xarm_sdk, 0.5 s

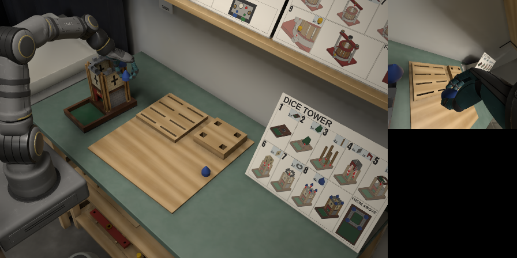R 502 113 223, 0 0 -100, 66 -75 0, 20, tips 13 21 104, 20 53 106, 5 55 105. Base. Camera -201 -939 1119, 51 53 -68, 71 -70 0
arm.set_servo_cartesian([502.0, 112.5, 222.7, 179.9, 0.2, 41.3])
arm.set_gripper_position(215)
arm.move_thumb(13.2, 21.0, 104.5)
arm.move_index(20.4, 52.6, 105.6)
arm.move_middle(4.8, 55.4, 104.9)
base.move(0.0, 0.0, 0.0)

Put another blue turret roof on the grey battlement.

arm.set_servo_cartesian([477.4, 266.3, 235.0, 179.9, 0.3, 41.7])
arm.set_gripper_position(59)
arm.move_thumb(14.7, 36.9, 100.5)
arm.move_index(18.4, 43.6, 102.6)
arm.move_middle(4.7, 48.0, 102.0)
base.move(0.0, -0.2, 0.0)
